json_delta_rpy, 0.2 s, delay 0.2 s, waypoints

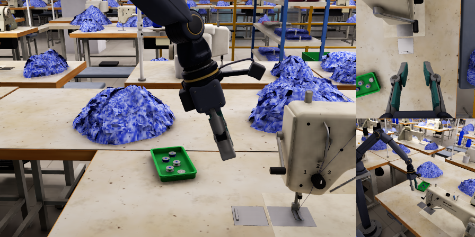R 600 237 179, 33 0 -94, 0 -100 0, 33. Camera 540 -390 462, -4 94 -34, 100 4 -1

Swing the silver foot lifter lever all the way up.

{"arm": {"position": {"x": 29.9, "y": 1.5, "z": -20.0}, "rotation": {"roll": 0.2, "pitch": 0.0, "yaw": 0.0}}}
